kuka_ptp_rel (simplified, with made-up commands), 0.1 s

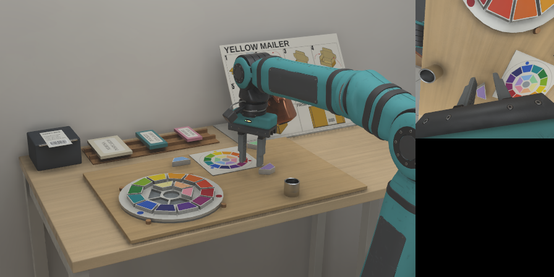R joints -23 -18 114 1 84 59, 437 164 64, -1 1 -100, 59 81 1, 37. Camera -981 401 667, 93 -8 -36, -9 -100 0

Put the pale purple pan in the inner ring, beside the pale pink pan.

PTP_REL {A1 1.16, A2 0.21, A3 0.06, A4 0.04, A5 -0.19, A6 0.25}
